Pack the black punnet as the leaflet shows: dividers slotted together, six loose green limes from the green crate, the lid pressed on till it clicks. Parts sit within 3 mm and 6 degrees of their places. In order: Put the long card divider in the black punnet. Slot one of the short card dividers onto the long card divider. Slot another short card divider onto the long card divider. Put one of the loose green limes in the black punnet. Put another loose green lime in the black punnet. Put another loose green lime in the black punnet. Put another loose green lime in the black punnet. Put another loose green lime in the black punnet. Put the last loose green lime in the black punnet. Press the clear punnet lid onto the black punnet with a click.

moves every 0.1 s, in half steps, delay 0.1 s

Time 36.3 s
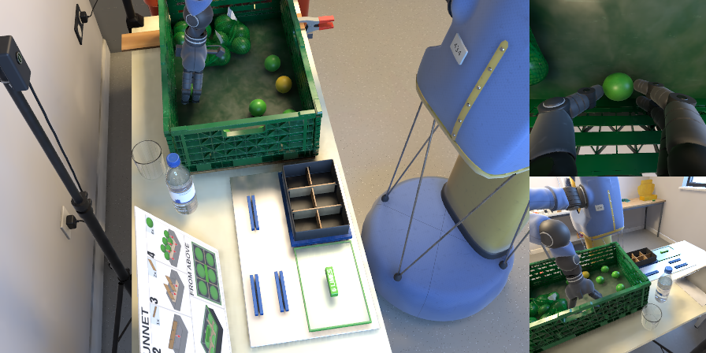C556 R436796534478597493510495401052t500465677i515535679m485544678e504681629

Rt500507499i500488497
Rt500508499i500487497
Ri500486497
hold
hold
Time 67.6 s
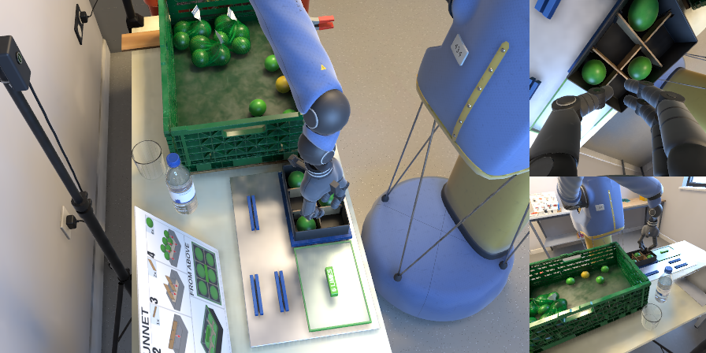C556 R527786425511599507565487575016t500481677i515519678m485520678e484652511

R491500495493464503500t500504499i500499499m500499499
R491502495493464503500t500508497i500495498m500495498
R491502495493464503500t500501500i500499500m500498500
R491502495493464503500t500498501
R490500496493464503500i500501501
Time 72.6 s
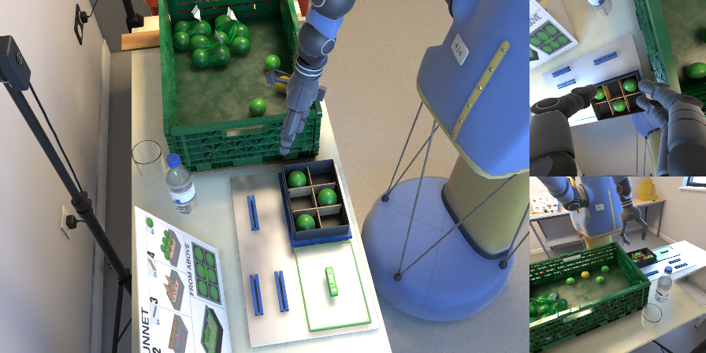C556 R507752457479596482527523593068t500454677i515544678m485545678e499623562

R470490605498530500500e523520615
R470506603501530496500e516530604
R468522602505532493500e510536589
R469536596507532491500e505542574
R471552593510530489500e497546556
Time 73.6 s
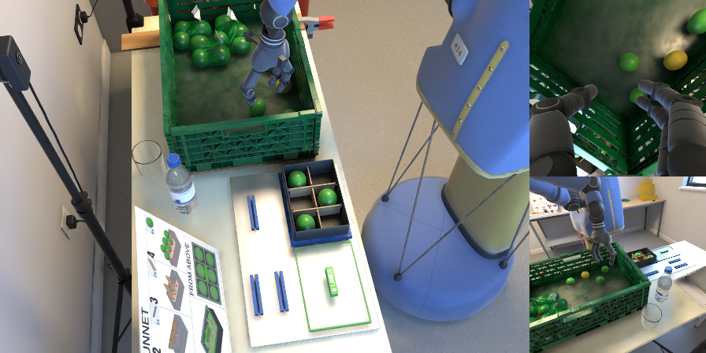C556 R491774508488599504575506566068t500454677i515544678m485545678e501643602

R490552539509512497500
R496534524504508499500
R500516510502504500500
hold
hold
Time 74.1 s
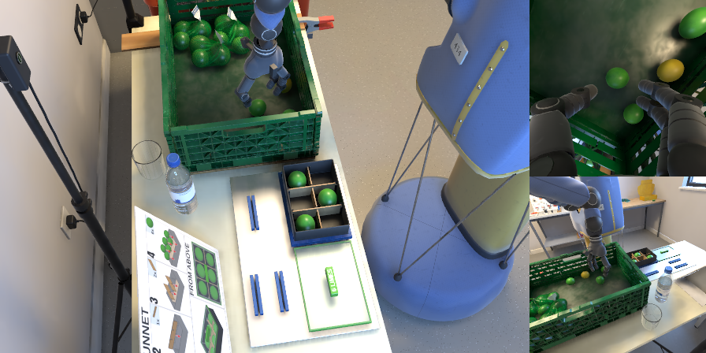C556 R489783515491599508579502561068t500454677i515544678m485545678e498648603

hold
hold
R498512500500506500500
R496528499500514502500
R496544501500514502500
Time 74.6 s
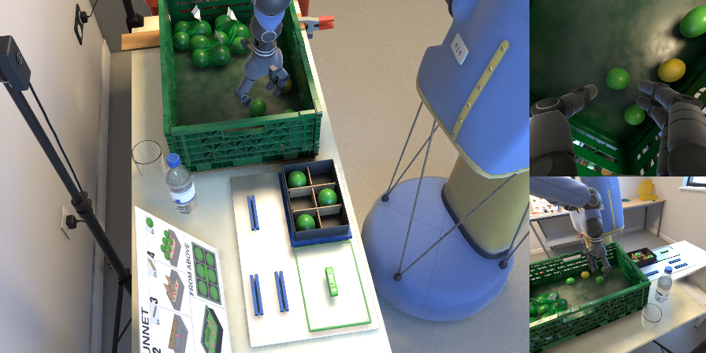C556 R489785515491599508581503558068t500454677i515544678m485545678e498649603

R498552502500510500500e478548499
R498546502e479564507
R498532502e486552512
R502516502
R502502498
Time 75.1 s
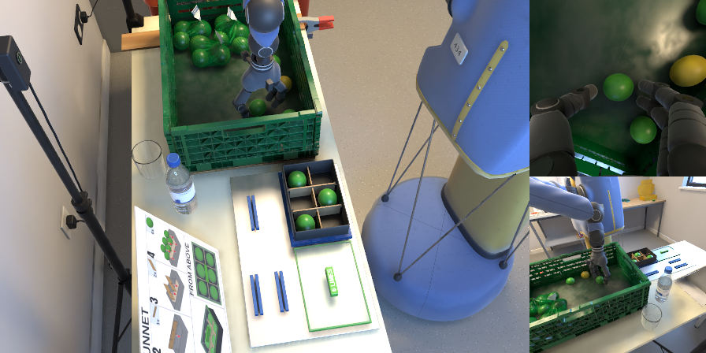C556 R487796515492599509585502553068t500454677i515544678m485545678e492660602

hold
hold
Rt500512500i500488500
hold
Ri500490500
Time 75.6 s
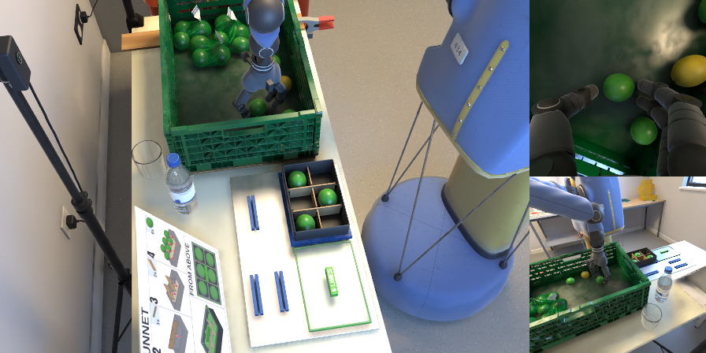C556 R487797515491599509585503553061t500459677i515540678m485545678e492661602

hold
Rt500504499i500495499
Rt500506498i500492499
Rt500508498i500490498
Rt500508498i500488498
Rt500508498i500487497
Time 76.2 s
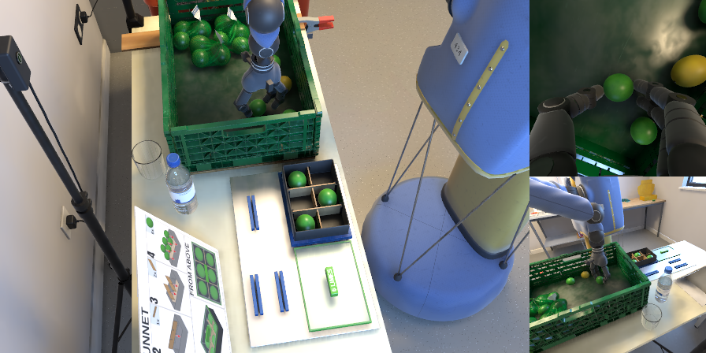C556 R487797515491599509585503553051t500465677i515534679m485545678e492661602

Rt500509498i500486496
hold
hold
R505480497
R507460493
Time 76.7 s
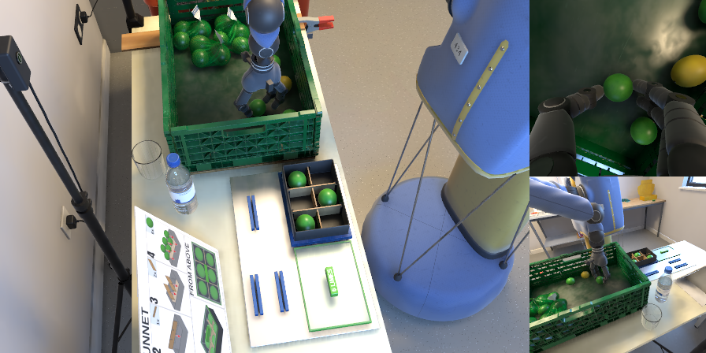C556 R487797515491599509585503553051t500466677i515533678m485545678e492661602

R514436478498494502500
R520420461495488503500e517458495
R526412449493484507500e521450495
R527410443490480511500e524452502
R529408442488476512500e525458508
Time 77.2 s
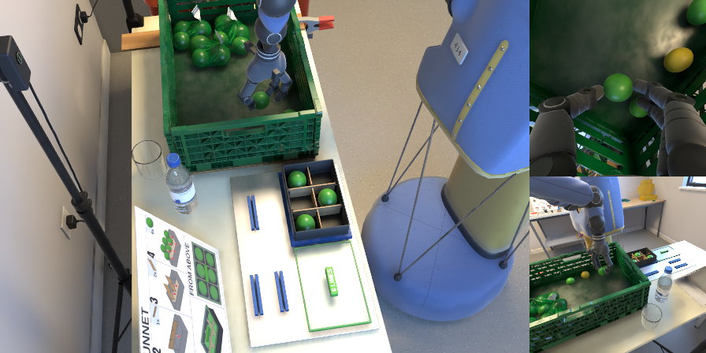C556 R491780508488599504580507559050t500466677i515533678m485545678e496651601

R530408440488472512500e525458508
R531410434488472510500e524456500
R533416428490470511500e520454487
R535426420494470511500e511454467
R538440413496470510500e502456446
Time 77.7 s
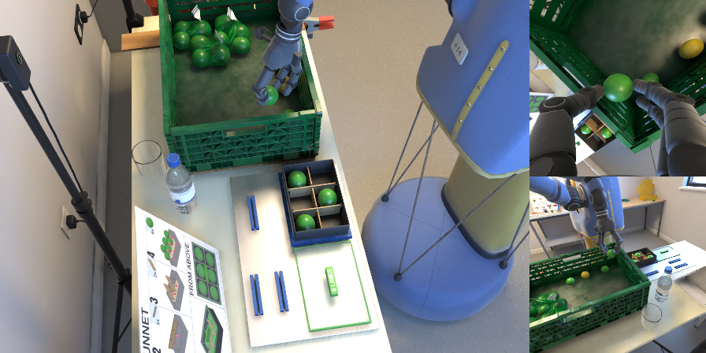C556 R498757491477597490562522576050t500466677i515533678m485545678e502636598

R540460401501470506500e491458418
R538484397506470503500e482466396
R538514397508470501500e472484380
R538534401510470498500e467500371
R535552408513472496500e464514369
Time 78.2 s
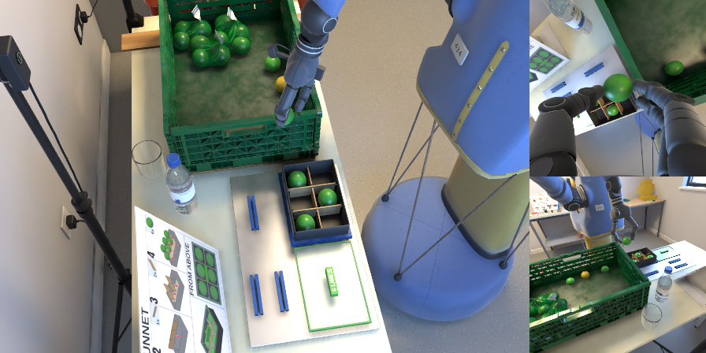C556 R507750466475596486537522590050t500466677i515533678m485545678e500625571

R529566416513474494500e463528371
R528578425513474492500e464544377
R524584435513476492500e467554388
R520588448511480492500e468560404
R516582462509484493500e474558423
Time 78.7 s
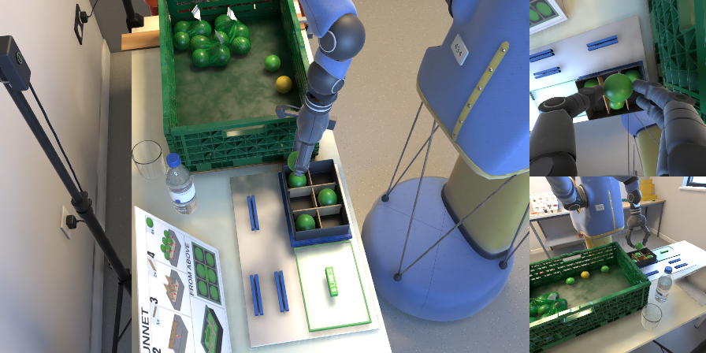C556 R515771443485599496513506599050t500466677i515533678m485545678e490635530

R512560478505488497500
R508540485502492498500
R503516494
R502504498
hold
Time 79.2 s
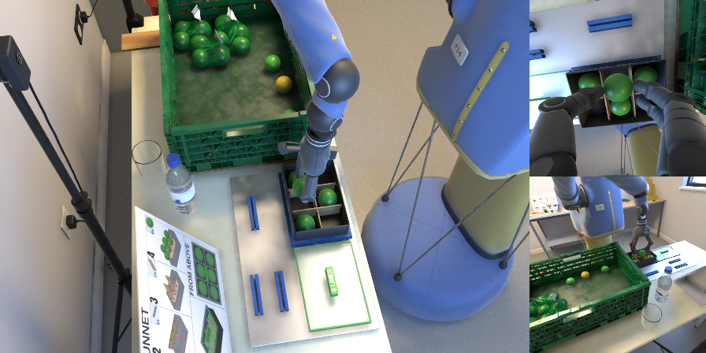C556 R517783439488599499506502600050t500466677i515533678m485545678e487642522

hold
R502508498
R502520498
R502526498
R500526498
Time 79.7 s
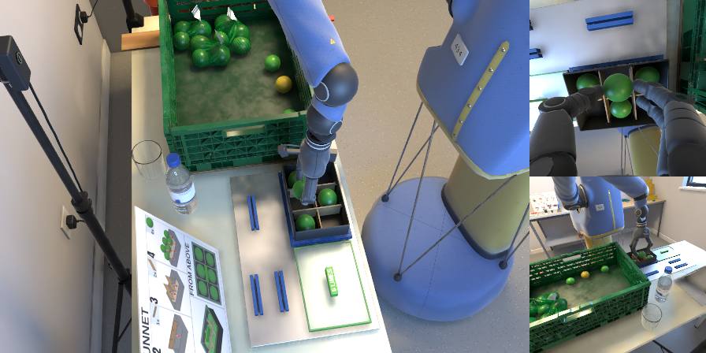C556 R517787438488599498506502600050t500466677i515533678m485545678e486644521

R502524498
R502520498
hold
hold
R504498501t500501500i500499500
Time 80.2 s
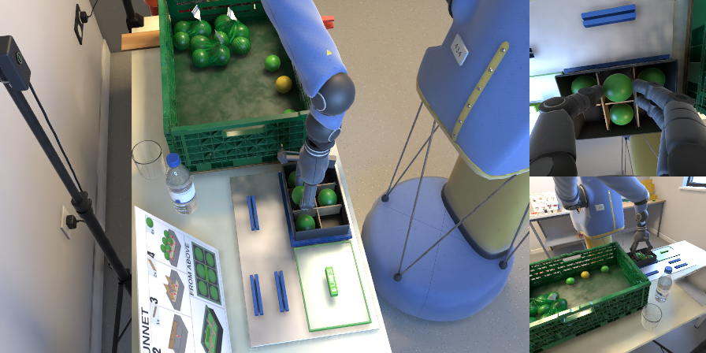C556 R517792438488599498506502600050t500466677i515533678m485545678e484648519

hold
Ri500498500
Rt500502500i500496499
Rt500485500i500508500
Rt500483499i500512499
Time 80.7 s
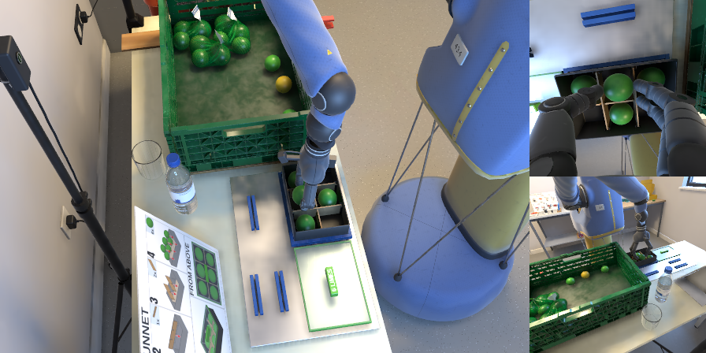C556 R517792438488599498506502600054t500463677i515535678m485544678e484648519

Rt500484499i500513500
Rt500495499i500504500
Rt500503500i500498500
Rt500506500i500495500
hold
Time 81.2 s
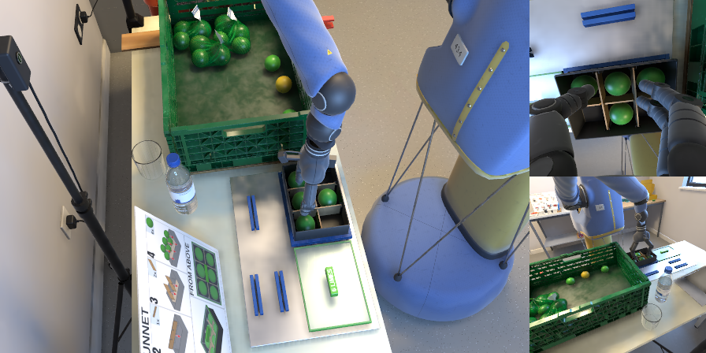C556 R517792438488599498506502600070t500452676i515543678m485545678e484648519

Rt500503500
hold
Ri500499500
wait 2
R502482498i500503500
R502464500e510474516
R500440510498498502500e515458537
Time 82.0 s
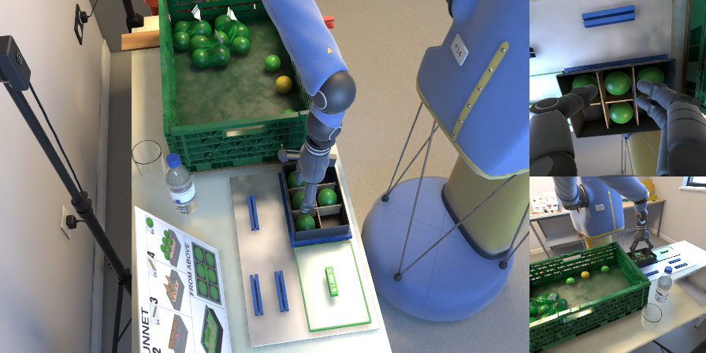C556 R517790438488599498506502600066t500454676i515542678m485545678e484648520

R501422522498494502500e517448559
R499408532498490502500e523442576
R497404534498488502500e527442585
R496404540498488502500e528446593
R496406550498488502500e530452606
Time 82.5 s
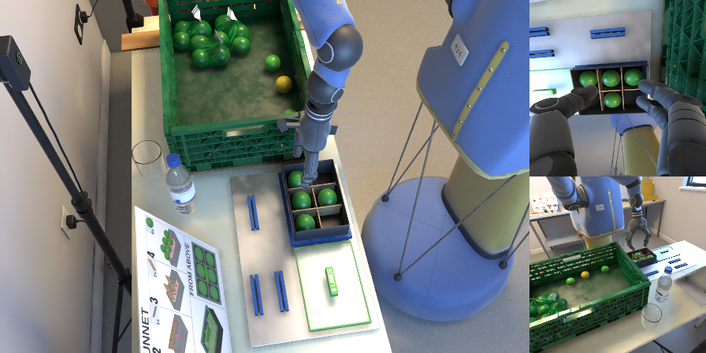C556 R516768446486599494498505600067t500454676i515544678m485545678e491633535

R494422566498486502500e528466620
R492438580498484500500e526484632
R490456592499484496500e525502641
R489472599501484494500
R486488601501484492500
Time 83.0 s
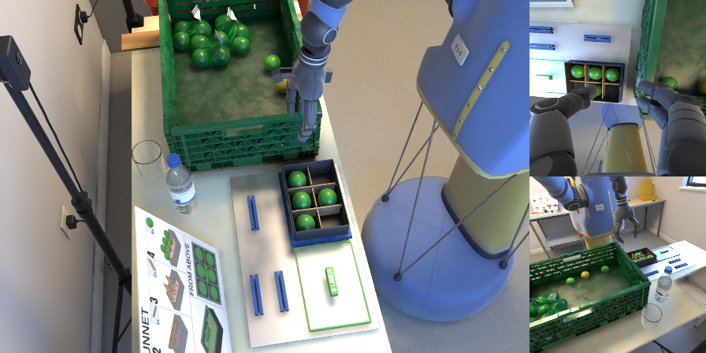C556 R514751466488599490484508598067t500454676i515544678m485545678e499625568

R486500601504484490500e519546635
R486514603504484488500e523552625
R487524599504484486500e522558617
R487540593505486483500e517566600
R489554585507486483500e508568580
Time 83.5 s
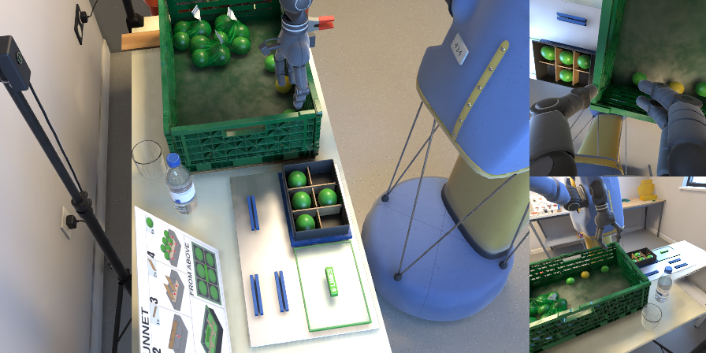C556 R510755493500599490471510595067t500454676i515544678m485545678e505636603

R489572569507486483500e496568554
R492582551504486484500e487566532
R495586532504490486500e480558513
R499580518504492488500e474552498
R501560506503494492500e477538494
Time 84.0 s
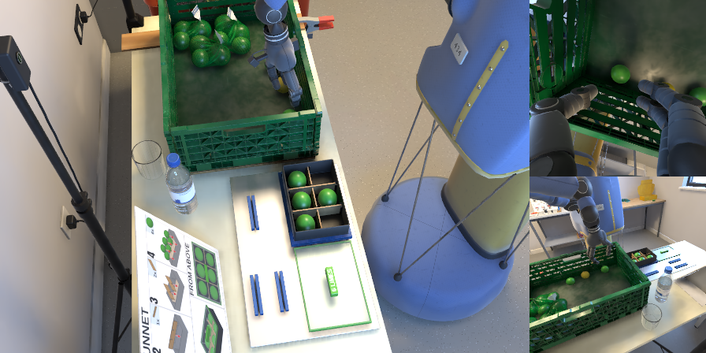C556 R508777508517598494461512591067t500454676i515544678m485545678e502656615

R502538500500496498500e484538500
R502518500e493530509
hold
hold
hold
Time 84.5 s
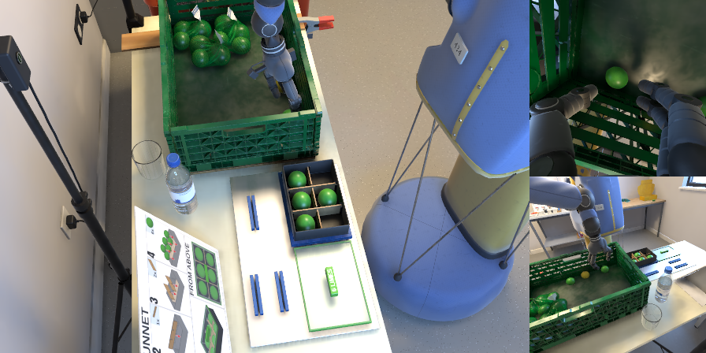C556 R508783509519598495460513591067t500454676i515544678m485545678e499661614

hold
R507512497
R509528495500498500500
R511542494
R513548494e483544495
R513544496500500500500e484558501
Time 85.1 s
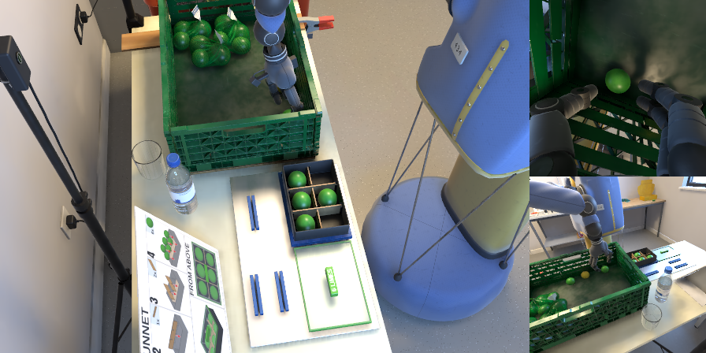C556 R509790508519598495459513590067t500454676i515544678m485545678e497664612

R510532498e489548504
R506516499
hold
hold
hold
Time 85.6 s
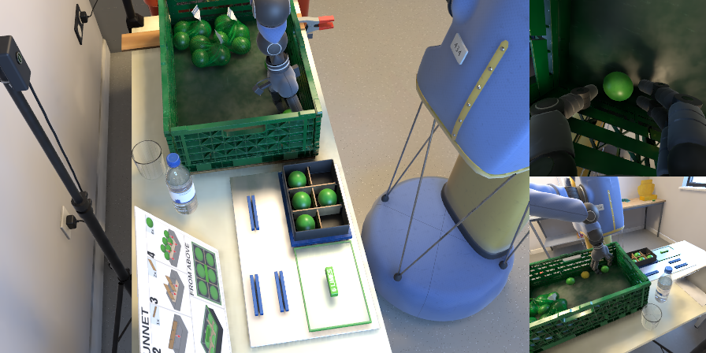C556 R511796508519598495459513590067t500454676i515544678m485545678e494672612

Rt500511500i500489500
Rt500514500i500487500
Rt500512500
hold
Rt500503500i500495499
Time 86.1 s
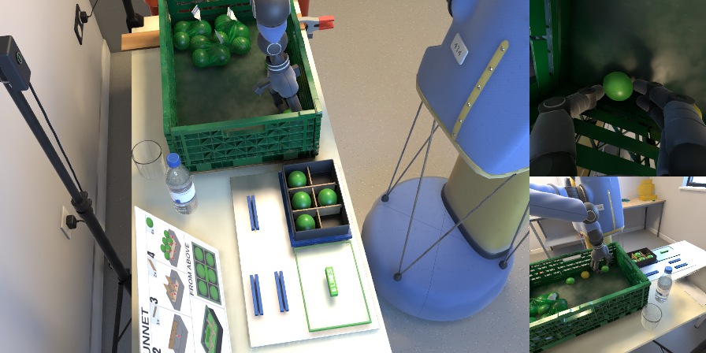C556 R511796508519598495459513590050t500466677i515534679m485545678e494672612

Rt500505500i500492499
Rt500506500i500490498
Rt500507499i500488497
Rt500508498i500487496
Rt500509497i500486496
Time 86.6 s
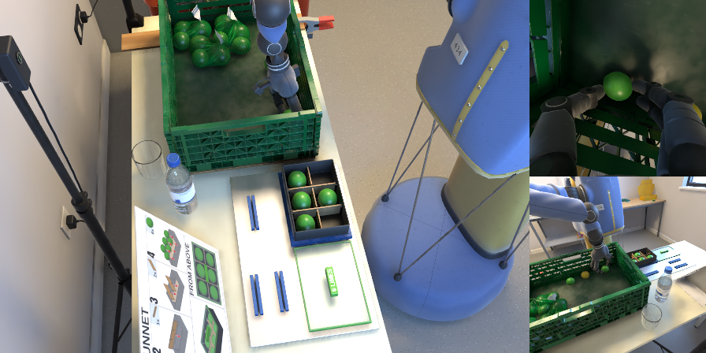C556 R511796508519598495459513590048t500467677i515532678m485545678e494672612

hold
hold
R498482500
R496462499
R497436491500500502500
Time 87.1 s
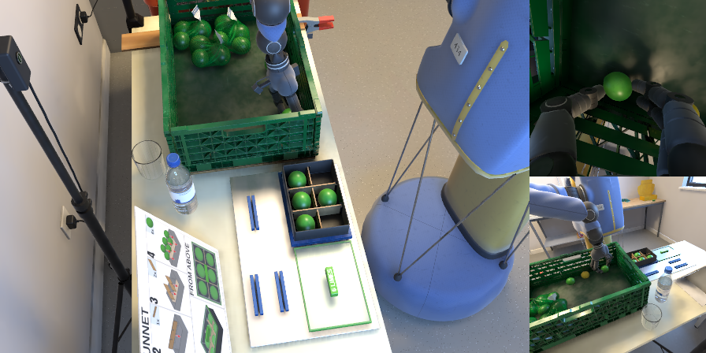C556 R510794508519598495459513590048t500468677i515531678m485545678e495671612

R501416480499498504500e516456504
R502400472497496508500e520444499
R505396466496494512500e521440497
R506394464496492514500e521440495
R508394461496492514500e522440491
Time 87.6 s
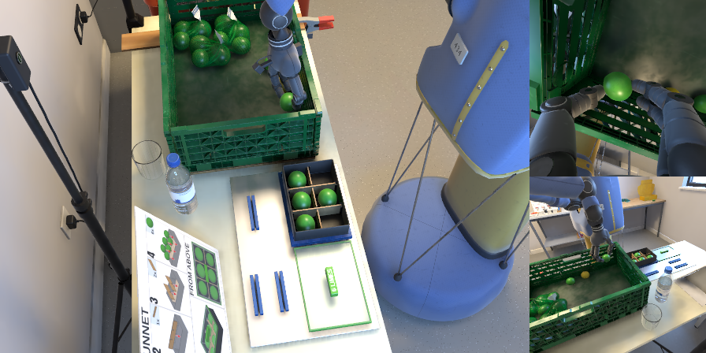C556 R510771502512599493455512588048t500468677i515531678m485545678e499659612

R511400453496492514500e517440480
R517410442496492514500e510440463
R524430423496492512500e498440437
R533454408499492508500e483448414
R538484401499490506500e472462394
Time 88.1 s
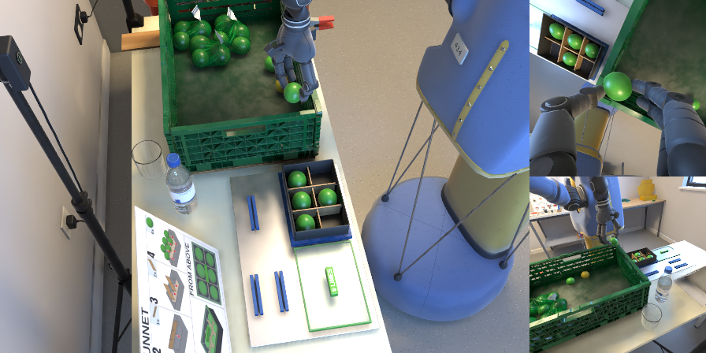C556 R513748486500599490447509585048t500468677i515531678m485545678e502640602

R542508399500490502500e467476386
R541528403500490498500e464494381
R539540405503490496500e460508380
R536548409503490492500e460522382
R535554408504490490500e462532383
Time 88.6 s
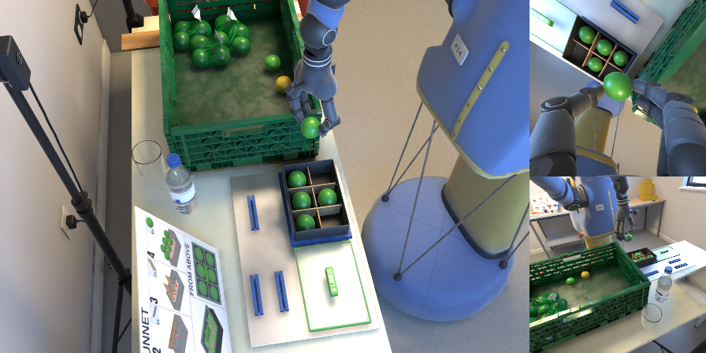C556 R524755458502600493439507579048t500468677i515531678m485545678e491634562

R532558412504490488500e465542389
R529562416504492486500e468550396
R527566417504492486500e471554398
R527568419504492486500
R524566427504494488500
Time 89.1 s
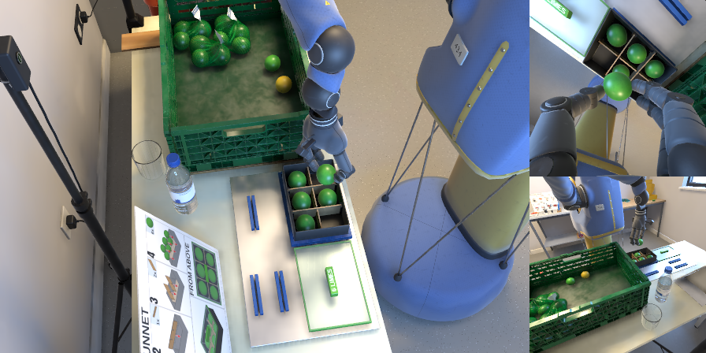C556 R531770438513599499434510575048t500468677i515531678m485545678e485643536

R520558436502494490500
R515542454
R511526471500498498500
R506512487
hold
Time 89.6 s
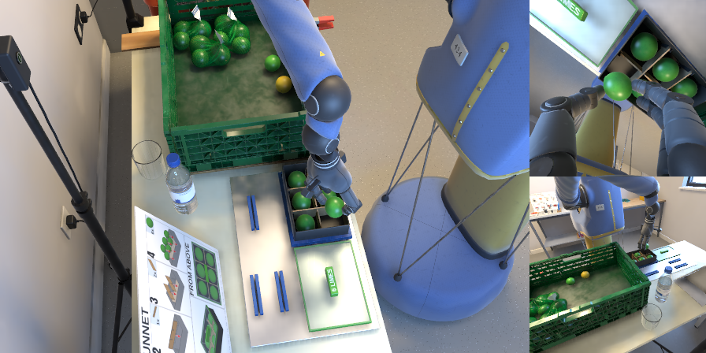C556 R535783425520598502432512572048t500468677i515531678m485545678e482655516

hold
R502498500498500500500
hold
hold
R500506498
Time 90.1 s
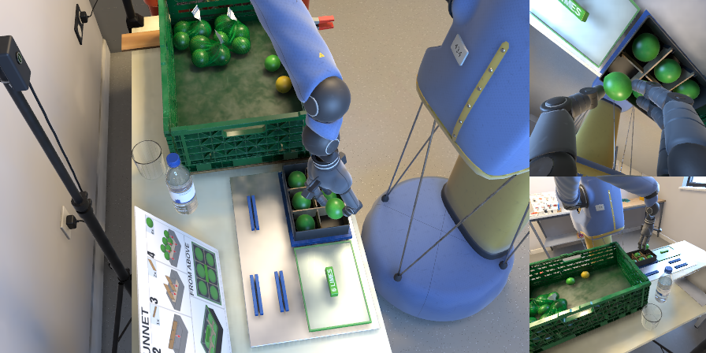C556 R535783425520598501432513572048t500468677i515531678m485545678e482655517

R500518498
R500524500
R502526500
R502522500
R502518498e497510495
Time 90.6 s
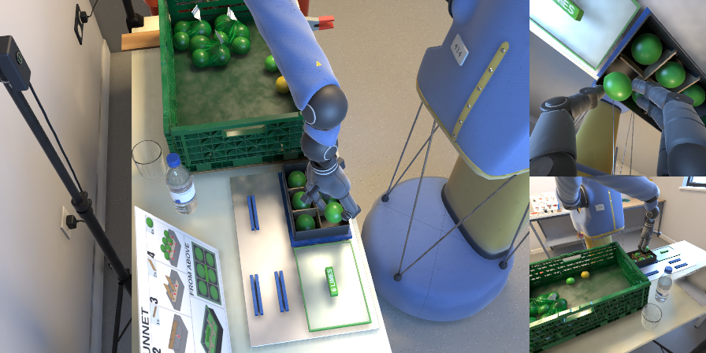C556 R535788425520598501432513572048t500468677i515531678m485545678e481659516

R502510498
hold
hold
Rt500501500i500499500
Rt500487500i500510500
Rt500483500i500512500
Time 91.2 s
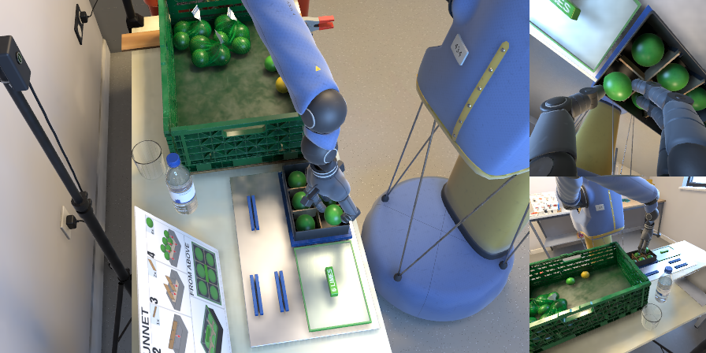C556 R535791425520598501432513572048t500468677i515532678m485545678e480660515

Rt500484500i500512500
Rt500483499
Rt500498500i500502500
Rt500504500i500499500
Rt500508501i500497500
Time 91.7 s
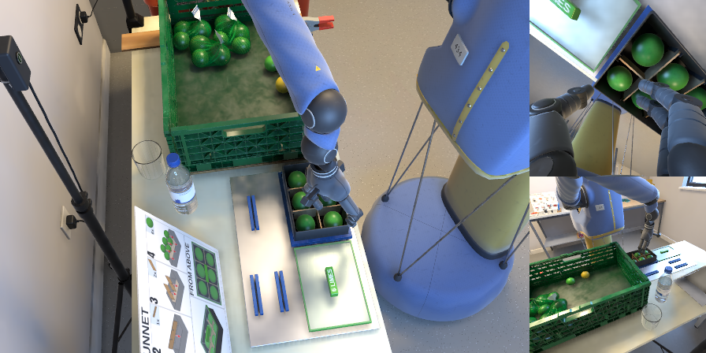C556 R535790425520598501432513572074t500448676i515544678m485545678e480660515

Rt500505500i500498500
Rt500503500
hold
hold
R500492498501496504500
R499484496501488508500
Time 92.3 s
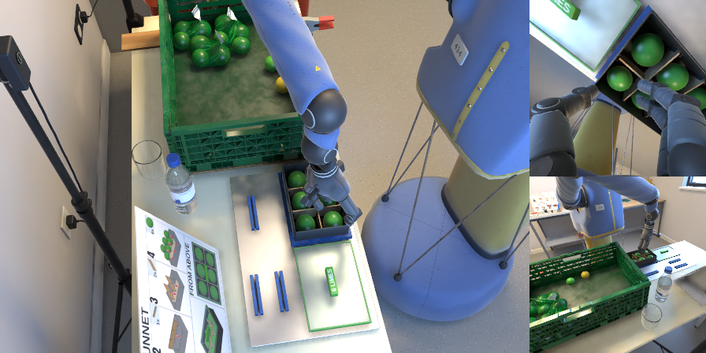C556 R534790425520598501432513572065t500456677i515542678m485545678e480660515

R495484493502480514500
R493486495501474518500
R493490495503472521500
R491490495503472521500
R493490495503472521500
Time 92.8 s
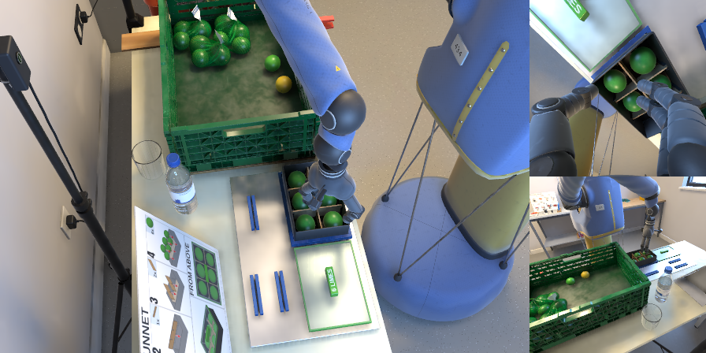C556 R532787424505600505417501556065t500456677i515542678m485545678e486651507

R493490495503470521500
R493492493503470521500
R493494493503472519500
R495504495501478516500e524482465
R496516497500484512500
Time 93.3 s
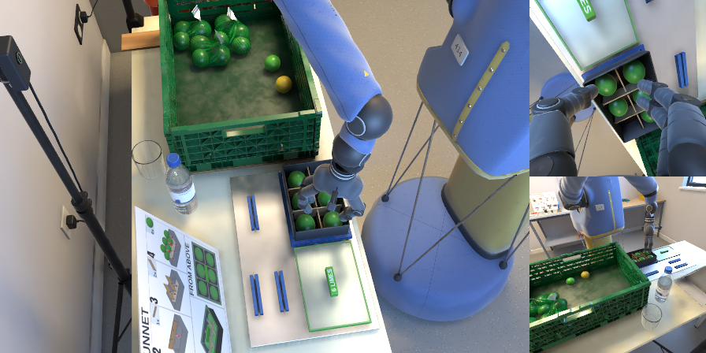C556 R529786423486599506407485533065t500456677i515542678m485545678e494642495

R498522498501490506500
R500522500
R502514500
R502506500
hold
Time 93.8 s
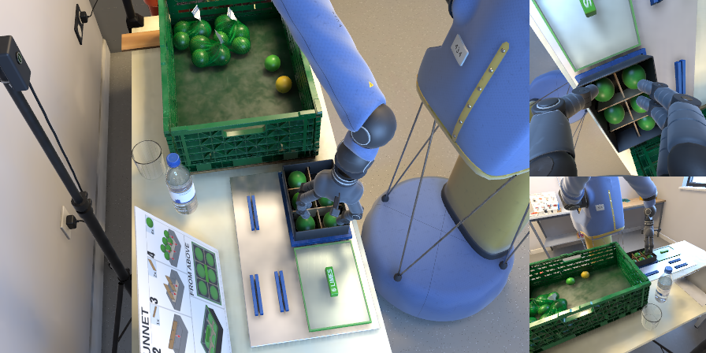C556 R528791422482598505406481527065t500456677i515542678m485545678e495644491

hold
hold
R500498502t500501499
R497500504
hold
hold
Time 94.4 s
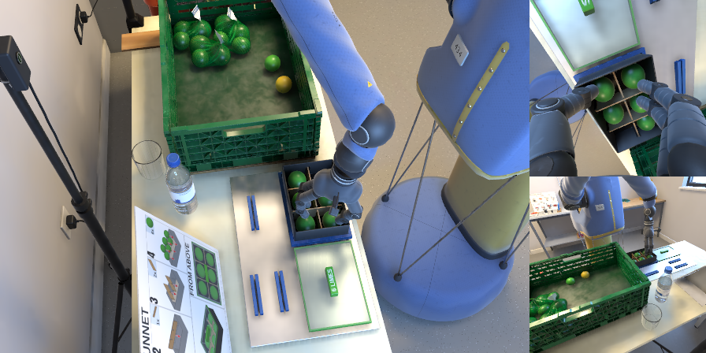C556 R527791423482598505406481527064t500457676i515542678m485545678e495644491

Rt500500501
Rt500499501
R502494500t500497501i500502500
R502482500
R501466504
R496448524498504500500
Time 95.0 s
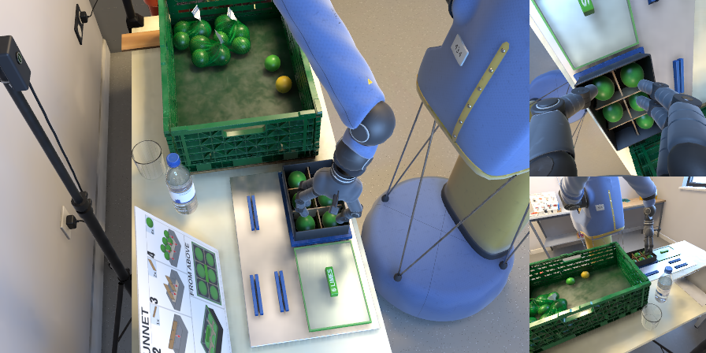C556 R527789423482598505406481527067t500454677i515543678m485545678e495643492

R490436549496508499500e498454577
R486428567494512499500
R484424574494512501500
R484426576494514501500
R484428576494516499500
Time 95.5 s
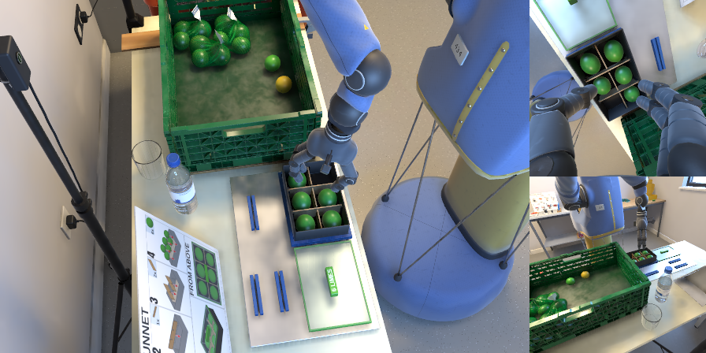C556 R524772439482598502408482536068t500454677i515544678m485545678e495631513

R481430582494516499500e509464635
R480434588494518499500e515470640
R482444592494518497500e514484644
R479454594494518497500e513498648
R476464600495520495500e516512654
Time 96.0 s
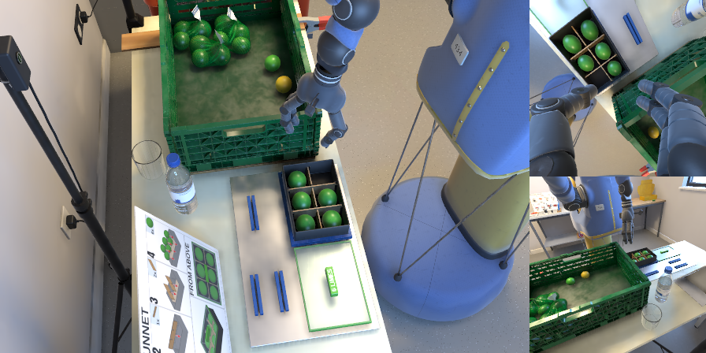C556 R519755462483599497415487551068t500454677i515544678m485545678e498622550

R476474602495520493500e520524655
R476486604497520491500e521536651
R476494604497520491500e526546648
R476504604498520490500e528556642
R476512602500520488500e530564634
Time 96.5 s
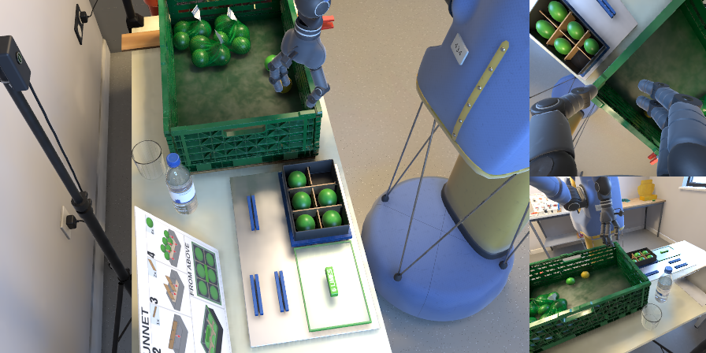C556 R512751490489599494425496566068t500454677i515544678m485545678e504629591

R476522602500520488500e532572620
R476528600502522486500e533572612
R476532602502522484500e537574603
R476536600505520483500e534574592
R477540598507518483500e532572580
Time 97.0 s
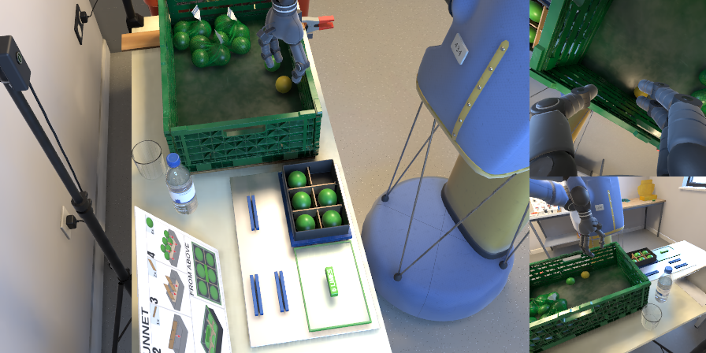C556 R506758517502600494439506579068t500454677i515544678m485545678e513647624

R475542595507518483500e530568565
R477546596507518483500e531566560
R477548594508516485500e528560553
R477550594508514485500e525556544
R478550592508514485500e522554538
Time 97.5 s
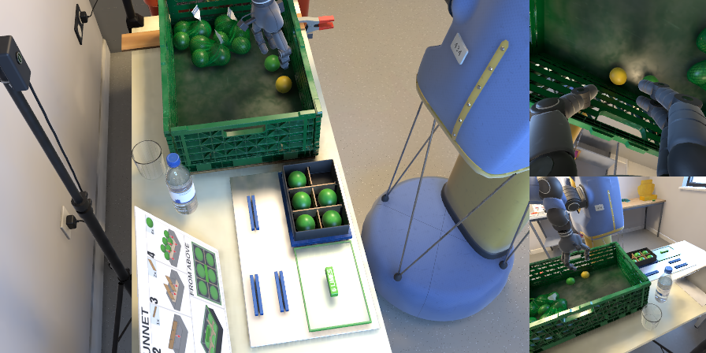C556 R499772545519598497455512588068t500454677i515544678m485545678e524668645

R479546586508512487500e521542532
R482542574507510491500e519524521
R487530555507506495500e512510512
R492518537506504499500e509502507
R496508516
